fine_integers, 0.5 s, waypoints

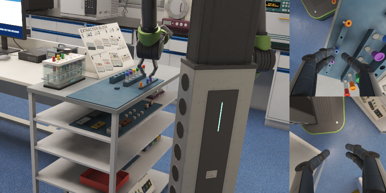R 151 -224 713, 0 0 -100, 100 0 0, 39, tips 0 -29 145, 12 28 147, -12 28 147. L 518 37 931, 0 0 -100, 47 88 0, 17, tips 0 18 145, 12 -16 147, -12 -16 147. Base. Camera -1176 649 1435, 89 -32 -33, -31 -95 7
15144,-22355,71264,22198,22227,-26,3946,0,-2894,14516,1152,2763,14669,-1151,2763,14669,51759,3736,93055,-7595,-30482,62,1691,0,1758,14544,1152,-1642,14663,-1151,-1645,14705,0,0,0

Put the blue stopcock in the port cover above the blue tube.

15146,-22365,71260,22183,22211,85,3962,0,-2870,14554,1152,2822,14587,-1151,2822,14587,51658,3673,90675,-7594,-30482,63,1695,0,1789,14582,1151,-1652,14658,-1151,-1561,14698,36,55,-3
